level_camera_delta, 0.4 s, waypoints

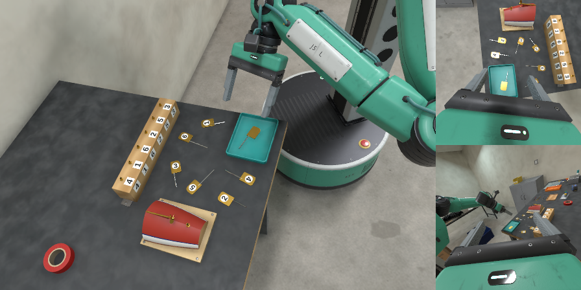R -214 405 808, 40 7 -91, -91 16 -38, 110. L -7 565 474, -32 82 -47, -83 0 56, 90. Camera 1514, -10 83 54, 99 12 0

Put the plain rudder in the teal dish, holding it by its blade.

done
